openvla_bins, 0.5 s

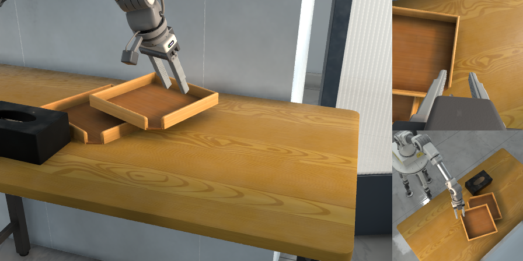R -47 -101 1084, 28 64 71, 78 28 -56, 40. Camera 537, 1 -89 -45

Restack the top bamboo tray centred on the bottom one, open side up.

130 133 146 136 134 128 128
